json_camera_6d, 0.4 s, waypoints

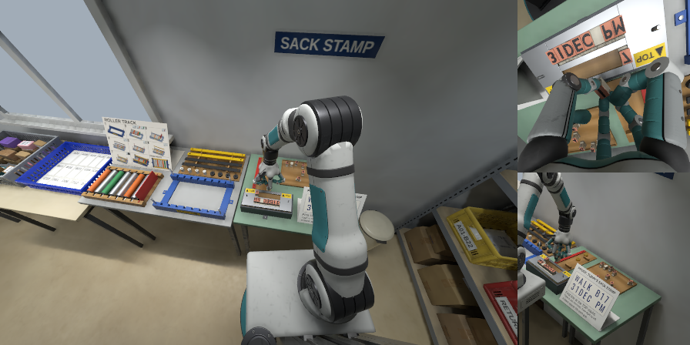R 49 61 892, -1 74 67, -9 -67 74, 17, tips 0 -23 146, 26 -9 109, 7 11 147, -7 11 146, -26 -8 108. Base. Camera 851, 0 -62 -78
{"arm": {"position": [0.049, 0.061, 0.892], "rotation": [-0.996, 0.052, -0.071, -0.087, -0.671, 0.736], "gripper": 0.017, "thumb": [0.000, -0.023, 0.146], "index": [0.026, -0.009, 0.109], "middle": [0.007, 0.011, 0.147], "ring": [-0.007, 0.011, 0.146], "little": [-0.026, -0.008, 0.108]}, "base": [0.000, 0.000, 0.000]}

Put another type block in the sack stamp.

{"arm": {"position": [0.011, 0.075, 0.867], "rotation": [-0.987, -0.123, 0.102, 0.157, -0.636, 0.755], "gripper": 0.001, "thumb": [0.000, -0.013, 0.141], "index": [0.026, -0.009, 0.109], "middle": [0.004, 0.004, 0.143], "ring": [-0.004, 0.005, 0.143], "little": [-0.026, -0.008, 0.108]}, "base": [0.000, 0.000, 0.000]}
